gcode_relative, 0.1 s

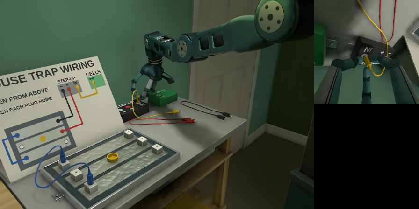R 687 52 72, 5 50 -86, -19 85 48, 26, tips 0 -19 152, 18 10 153, -21 12 153. Camera -305 535 510, 80 -46 -40, -50 -87 0

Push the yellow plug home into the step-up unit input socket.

G91 G1 X0.0 Y0.6 Z0.7 A-3.3 B-0.7 C3.6 S25.4
